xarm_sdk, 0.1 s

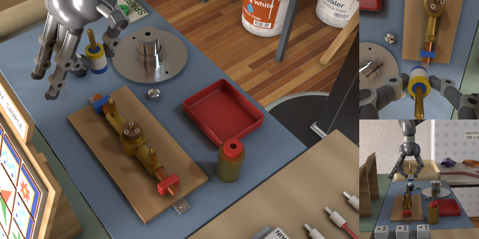R 684 -235 973, 0 0 -100, 100 5 0, 28, tips 0 -27 175, 30 109 170, 0 24 177, -30 103 173. Camera 890 298 1515, -36 -47 -80, -80 60 0
arm.set_servo_cartesian([684.3, -234.8, 973.0, -179.8, 0.0, 93.1])
arm.set_gripper_position(156)
arm.move_thumb(0.0, -27.1, 175.3)
arm.move_index(30.3, 108.7, 169.8)
arm.move_middle(0.0, 24.1, 177.4)
arm.move_ring(-30.3, 103.3, 173.2)

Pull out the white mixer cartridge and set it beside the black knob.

arm.set_servo_cartesian([675.5, -293.2, 959.9, -179.8, 0.0, 94.1])
arm.set_gripper_position(74)
arm.move_thumb(0.0, -14.4, 170.6)
arm.move_index(30.3, 107.7, 169.8)
arm.move_middle(0.0, 3.8, 169.8)
arm.move_ring(-30.3, 107.3, 170.2)
